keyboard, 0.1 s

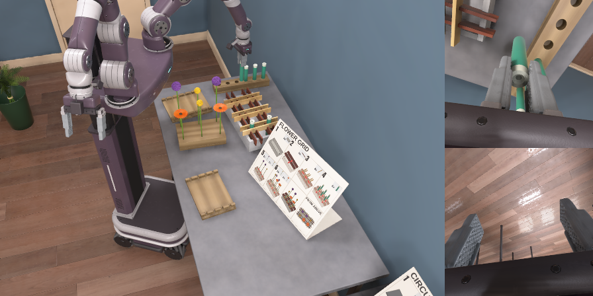R -418 867 889, -5 94 -35, 99 0 -12, 94. L 101 1220 1777, 0 100 0, -49 0 87, 21. Base. Camera 1442, 0 72 69, 100 0 0

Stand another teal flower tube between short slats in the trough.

L> d6 r8 s22 e3 x10
